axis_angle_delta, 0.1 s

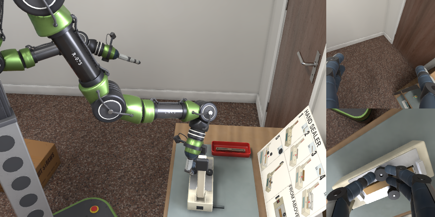R 440 -366 89, 1 -1 -100, 89 45 0, 17, tips 0 -18 144, 12 16 146, -12 17 146. L 471 206 300, 78 26 -57, 31 -95 0, 126, tips 0 75 145, 12 -74 147, -12 -74 147. Base. Camera -88 -1039 1010, 41 69 -60, 84 -54 -3

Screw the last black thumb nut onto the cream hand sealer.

right position: 0.0 0.0 0.0; rotation: 0.15 0.14 -0.98 2.9; gripper: 0.2; thumb: 0.0 0.9 -0.3; index: 0.0 -0.5 -0.1; middle: 0.0 -0.6 -0.2
left position: 0.0 0.0 0.0; rotation: 0.16 -0.98 0.08 0.1; index: 0.0 0.0 0.0
base: 0.0 0.0 0.0
